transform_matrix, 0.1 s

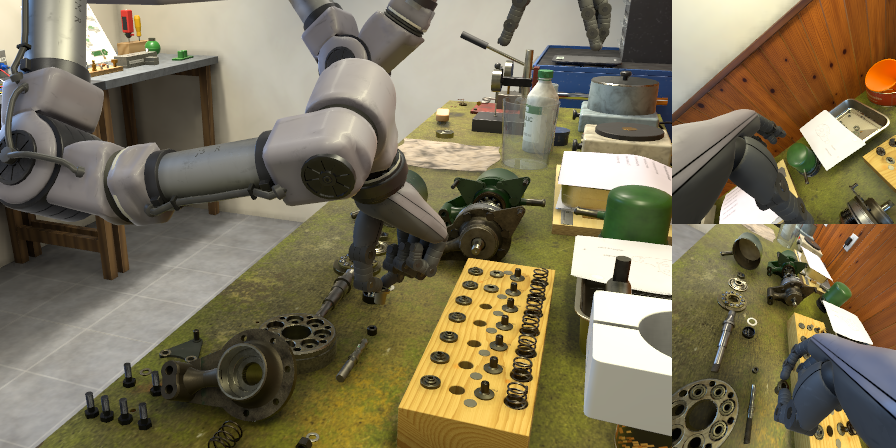R 428 -266 80, -11 -15 -98, 44 88 -19, 2, tips 15 36 108, 22 63 110, 5 44 66, -12 42 58, -28 40 53. L 549 72 321, 0 0 -100, -100 0 0, 96, tips 15 12 123, 26 -105 124, 5 -106 125, -16 -106 122, -40 -102 103. Base. Camera 620 -889 405, -34 87 -35, 93 37 0
right matrix: -0.892 0.438 -0.113 0.428 0.451 0.880 -0.151 -0.266 0.033 -0.186 -0.982 0.080; gripper: 0.002; thumb: 0.015 0.036 0.108; index: 0.022 0.063 0.110; middle: 0.005 0.044 0.066; ring: -0.012 0.042 0.058; little: -0.028 0.040 0.053
left matrix: 0.000 -1.000 -0.002 0.549 -1.000 0.000 -0.003 0.072 0.003 0.002 -1.000 0.321; gripper: 0.096; thumb: 0.015 0.012 0.123; index: 0.026 -0.105 0.124; middle: 0.005 -0.106 0.125; ring: -0.016 -0.106 0.122; little: -0.040 -0.102 0.103
base: 0.000 0.000 0.000

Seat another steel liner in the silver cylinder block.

right matrix: -0.853 0.498 -0.157 0.397 0.521 0.834 -0.180 -0.290 0.041 -0.235 -0.971 0.072; gripper: 0.000; thumb: 0.017 0.047 0.102; index: 0.021 0.052 0.104; middle: 0.005 0.045 0.064; little: -0.028 0.040 0.052
left matrix: 0.000 -1.000 -0.001 0.549 -1.000 0.000 -0.001 0.072 0.001 0.001 -1.000 0.321
